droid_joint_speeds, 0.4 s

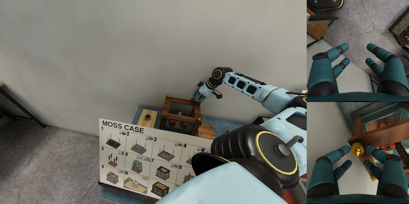R joints 107 111 -112 93 95 -66 -127, 363 -596 208, 34 8 -94, -30 95 -3, 29, tips 19 -23 131, 19 22 131, -19 22 131, -19 -22 131. L joints 125 76 -124 103 -82 88 109, 444 392 297, 1 0 -100, 10 100 0, 36, tips 19 26 131, 19 -26 131, -19 -26 131, -19 26 131. Torso joints 795. Base. Head -39 44. Camera 116 -52 699, 56 -45 -70, -62 -78 0

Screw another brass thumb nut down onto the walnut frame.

[-0.04, -0.15, 0.00, -0.23, 0.22, -0.19, -0.65, 0.74, 0.000, 0.000, 0.000, 0.000, 0.000, 0.000, 0.000, 0.000, 0.000, 0.000, 0.000, 0.000, 0.01, 0.01, 0.00, 0.01, 0.00, 0.00, 0.00, 0.68, 0.000, 0.000, 0.000, 0.000, 0.000, 0.000, 0.000, 0.000, 0.000, 0.000, 0.000, 0.000, 0.000, 0.000, 0.000, 0.000, 0.00, 0.00]
